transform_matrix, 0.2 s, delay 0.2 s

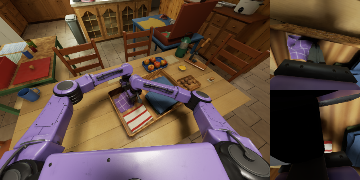R 456 -8 71, 0 12 -99, 46 -88 -11, 6. L 547 39 70, -10 8 -99, 44 -89 -12, 3. Base. Camera 122 -5 685, 57 -4 -82, -6 -100 0
right matrix: 0.889 0.458 -0.005 0.456 0.455 -0.882 0.124 -0.008 0.053 -0.112 -0.992 0.071; gripper: 0.006
left matrix: 0.890 0.443 -0.104 0.547 0.451 -0.889 0.076 0.039 -0.059 -0.115 -0.992 0.070; gripper: 0.003
base: 0.000 0.000 0.000

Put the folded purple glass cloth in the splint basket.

right matrix: 0.889 0.458 -0.008 0.461 0.456 -0.881 0.128 -0.018 0.051 -0.117 -0.992 0.060; gripper: 0.003
left matrix: 0.890 0.445 -0.099 0.552 0.453 -0.888 0.082 0.029 -0.052 -0.118 -0.992 0.060; gripper: 0.001
